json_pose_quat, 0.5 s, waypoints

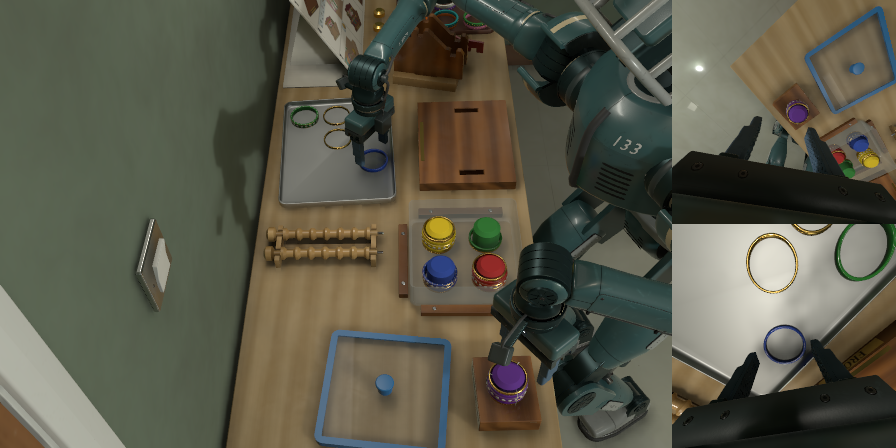R 410 -350 45, 1 0 -100, -87 -49 -1, 72. L 450 309 247, -1 0 -100, 25 -97 0, 60. Base. Camera 816 716 1209, -17 -60 -78, -92 37 -8
{"right": {"position": [0.410, -0.350, 0.045], "rotation": [0.003, -0.863, 0.505, -0.002], "gripper": 0.072}, "left": {"position": [0.450, 0.309, 0.247], "rotation": [0.001, -0.992, -0.124, 0.004], "gripper": 0.060}, "base": [0.000, 0.000, 0.000]}

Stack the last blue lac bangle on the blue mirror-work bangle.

{"right": {"position": [0.410, -0.350, 0.016], "rotation": [0.011, -0.863, 0.505, 0.009]}}
